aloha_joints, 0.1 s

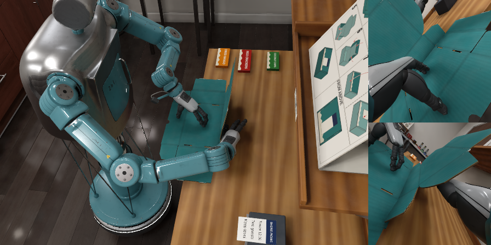R joints 54 27 -37 65 92 -66 -65, 589 -145 919, 13 30 -95, 27 91 32, 29, tips 55 104 75, 27 143 97, 4 154 102. L joints 51 23 -78 119 14 -87 67, 404 10 876, 3 -1 -100, -96 29 -3, 96, tips 15 12 123, 21 -106 124, 5 -105 126. Torso joints 329. Base. Camera 642 -919 1977, -18 63 -76, 98 17 -10
[0.898, 0.398, -1.364, 2.070, 0.246, -1.523, 1.173, 1.00, 0.015, 0.012, 0.123, 0.021, -0.106, 0.124, 0.005, -0.105, 0.126, 0.938, 0.479, -0.644, 1.136, 1.600, -1.145, -1.133, 0.30, 0.055, 0.104, 0.075, 0.027, 0.143, 0.097, 0.004, 0.154, 0.102, 0.329, 0.000, 0.000, 0.000]

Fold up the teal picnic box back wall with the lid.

[0.897, 0.396, -1.362, 2.052, 0.274, -1.513, 1.162, 1.00, 0.015, 0.012, 0.123, 0.021, -0.106, 0.124, 0.007, -0.104, 0.127, 0.909, 0.467, -0.648, 1.168, 1.658, -1.238, -1.201, 0.31, 0.058, 0.104, 0.074, 0.027, 0.144, 0.096, 0.004, 0.154, 0.102, 0.329, 0.000, 0.000, 0.000]
